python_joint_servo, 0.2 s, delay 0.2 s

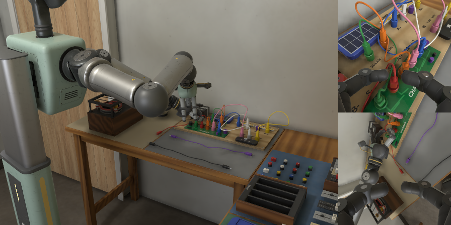R joints 111 101 -104 130 -53 8 -103, 478 -349 283, 55 44 -71, -48 -52 -70, 16, tips 0 -18 129, 23 102 130, 0 16 131, -23 102 129. L joints 77 -14 -132 43 0 -10 -154, 731 -237 69, 62 -59 -52, -70 -72 -2, 16, tips 0 18 129, 23 -99 132, 0 -16 130, -23 -103 129. Torso joints 781. Base. Camera -618 -1285 849, 66 63 -40, 68 -73 -3
right.servo_j([1.929, 1.765, -1.811, 2.261, -0.918, 0.134, -1.790])
right.gripper.move(0.016)
right.move_thumb(0.000, -0.018, 0.129)
right.move_index(0.023, 0.102, 0.130)
right.move_middle(0.000, 0.016, 0.131)
right.move_ring(-0.023, 0.102, 0.129)
left.servo_j([1.335, -0.239, -2.296, 0.750, -0.002, -0.183, -2.692])
left.gripper.move(0.016)
left.move_thumb(0.000, 0.018, 0.129)
left.move_index(0.023, -0.099, 0.132)
left.move_middle(0.000, -0.016, 0.130)
left.move_ring(-0.023, -0.103, 0.129)
torso.move(0.781)
base.move(0.000, 0.000, 0.000)

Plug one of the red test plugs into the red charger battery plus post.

right.move_index(0.023, 0.103, 0.129)
right.move_middle(0.000, 0.017, 0.131)
left.servo_j([1.334, -0.238, -2.297, 0.749, 0.000, -0.182, -2.693])
left.gripper.move(0.007)
left.move_thumb(0.000, 0.013, 0.129)
left.move_index(0.023, -0.102, 0.130)
left.move_middle(0.000, -0.011, 0.130)
